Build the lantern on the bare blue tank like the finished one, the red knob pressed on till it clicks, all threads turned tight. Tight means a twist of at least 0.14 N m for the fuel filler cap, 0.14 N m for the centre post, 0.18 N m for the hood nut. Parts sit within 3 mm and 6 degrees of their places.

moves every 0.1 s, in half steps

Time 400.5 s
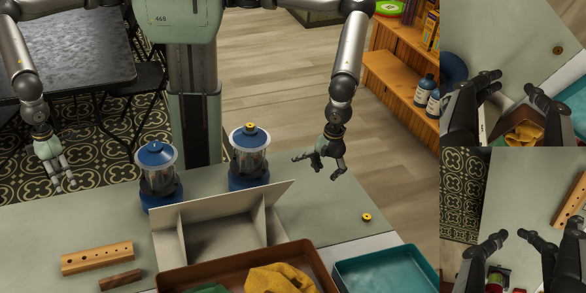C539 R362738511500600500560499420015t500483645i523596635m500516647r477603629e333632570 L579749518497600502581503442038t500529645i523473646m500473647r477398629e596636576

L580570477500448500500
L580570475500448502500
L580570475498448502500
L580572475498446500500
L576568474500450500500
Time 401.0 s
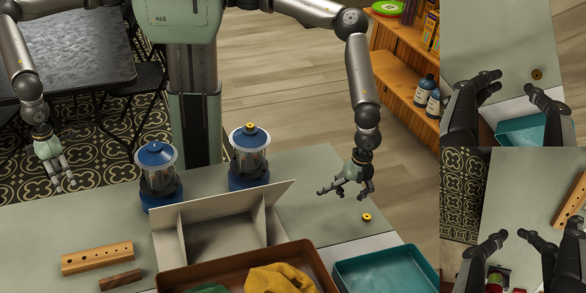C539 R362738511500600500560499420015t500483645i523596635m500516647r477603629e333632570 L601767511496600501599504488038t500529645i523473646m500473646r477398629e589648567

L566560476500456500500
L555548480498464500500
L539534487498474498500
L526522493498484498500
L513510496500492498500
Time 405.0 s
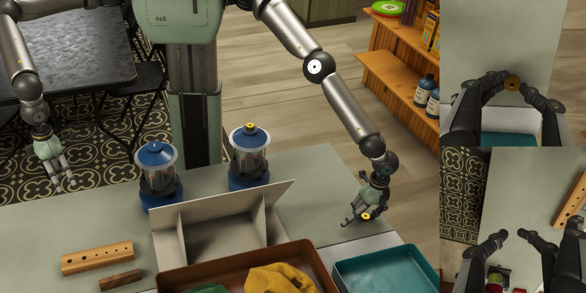C539 R362738511500600500560499420015t500483645i523596635m500516647r477603629e333632570 L615785506496600499598504520022t500519644i523485646m500480647r477406637e568674556

Li500501500r500502501
L500488502t500495499r500502501
L497472504m500506498r500502501
L489448506i500501500r500505503
L473430513500498500500t500495499m500507498r500506504
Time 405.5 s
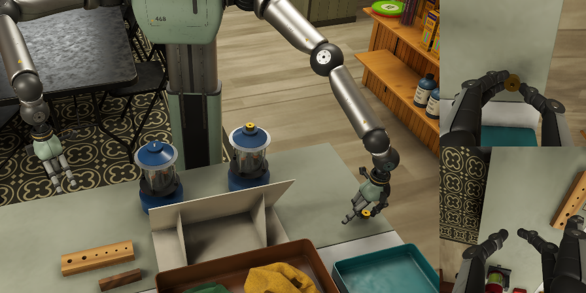C539 R362738511500600500560500420015t500483645i523596635m500516647r477603629e333632570 L614779506496600499598504520021t500519645i523485646m500480647r477410639e576665558

L454422518t500494498i500502499m500508498r500506504
L438428525500496500500t500493498i500503499r500505503
L424432526500494500500t500491497i500504499m500510497r500502501
L411430530500494500500i500504499m500511497
L398428531500494502500t500491497r500501500
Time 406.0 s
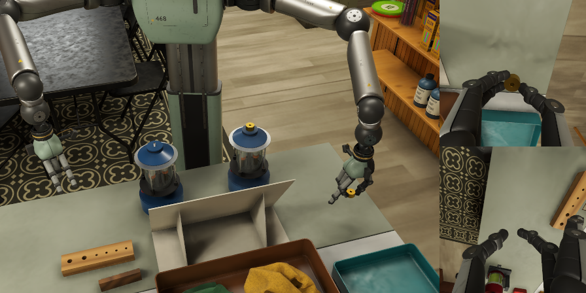C539 R362737511500600500560500420015t500483645i523596635m500516647r477603629e333632570 L600762511497600499597503524021t500518645i523486645m500480647r477416643e594647574

L394430532502494502500t500490497i500504499
L394432532502492502500r500502501e514470523
L394434531502492502500m500512496r500503501
L393434528502492502500
L391438526502492500500
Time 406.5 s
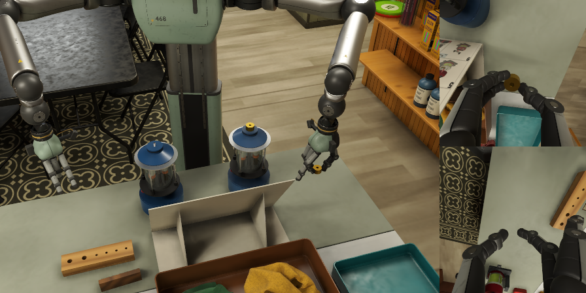C539 R362738511500600500560500420015t500483645i523596635m500516647r477603629e333632570 L572743519497600498595504531020t500518645i523487646m500480647r477419644e598640582

L392440524502492500500r500503501
L388442523502494500500
L386444521502492502500e478480453
Re502498500 L386446519500492502500e469464439
L386450519500492500500e455446428
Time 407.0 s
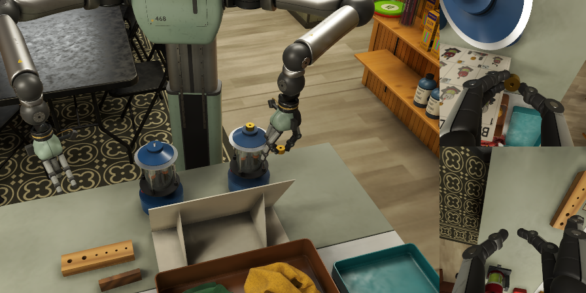C539 R362738511500600500560499420015t500483645i523596635m500516647r477603629e333632570 L539725524496600498592504538020t500518645i523487646m500480647r477422645e594635572

L381458516502490500500t500492497i500503499m500511496e439432415
L379468513502490500500t500493498i500502499m500510497e427428413
L380474511502490500500e414428416
L378476509502490500500t500492497i500503499m500511496e404446418
L379476505502490502500t500491496e400466428
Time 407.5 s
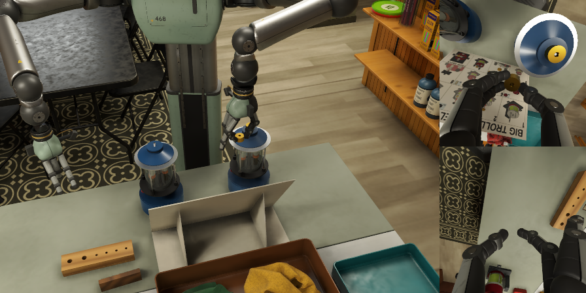C539 R362738511500600500560500420015t500483645i523596635m500516647r477603629e333632570 L506716526498600498589503546020t500518645i523487645m500480647r477422645e573618549

L377478503500492502500t500492497e398474436
L376478500500492502500t500494497i500501499m500509497e387468444
L376478498500490502500t500494498e378458454
L377480495500490500500e379466462
L380484491500492500500t500493498e381482471
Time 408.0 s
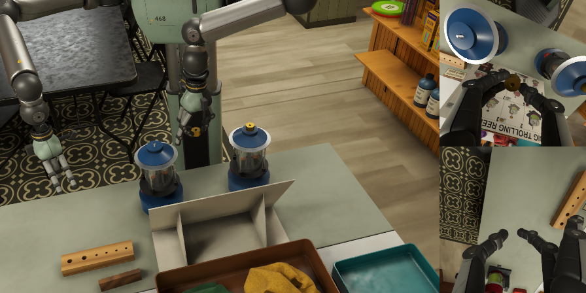C539 R362738511501600500560499420015t500483645i523596635m500516647r477603629e333632570 L472709525497600498584503554021t500519645i523486645m500480647r477422645e541610535

L380490489500492502500e386496478
L392500489500492502500e399506485
L416514492500494502500e418512490
L446524494500496502500t500491497i500503500m500510497e442516495
L474528497m500511497e468516496
